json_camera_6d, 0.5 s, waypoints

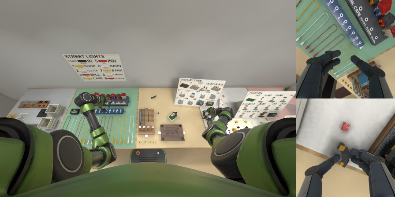R 580 185 987, 2 54 84, 55 70 -46, 26, tips 0 -22 145, 12 21 147, -12 21 147. L -339 78 813, 0 52 86, 67 -64 38, 24, tips 0 21 146, 12 -20 147, -12 -20 147. Base. Head 0 59. Camera 960, 0 -51 -86
{"right": {"position": [0.580, 0.185, 0.987], "rotation": [0.838, -0.470, 0.279, 0.546, 0.701, -0.459], "gripper": 0.026, "thumb": [0.000, -0.022, 0.145], "index": [0.012, 0.021, 0.147], "middle": [-0.012, 0.021, 0.147]}, "left": {"position": [-0.339, 0.078, 0.813], "rotation": [-0.740, -0.575, 0.349, 0.673, -0.635, 0.380], "gripper": 0.024, "thumb": [0.000, 0.021, 0.146], "index": [0.012, -0.020, 0.147], "middle": [-0.012, -0.020, 0.147]}, "base": [0.000, 0.000, 0.000], "head": [0.001, 1.030]}

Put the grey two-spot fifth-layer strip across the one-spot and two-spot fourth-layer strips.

{"right": {"position": [0.580, 0.185, 0.987], "rotation": [0.834, -0.475, 0.282, 0.552, 0.694, -0.463], "gripper": 0.015, "thumb": [0.000, -0.018, 0.146], "index": [0.012, 0.016, 0.147], "middle": [-0.012, 0.015, 0.147]}, "left": {"position": [-0.340, 0.078, 0.813], "rotation": [-0.734, -0.584, 0.347, 0.679, -0.628, 0.381], "gripper": 0.024, "thumb": [0.000, 0.020, 0.146], "index": [0.012, -0.020, 0.147], "middle": [-0.012, -0.020, 0.147]}, "base": [0.000, 0.000, 0.000], "head": [0.000, 1.030]}
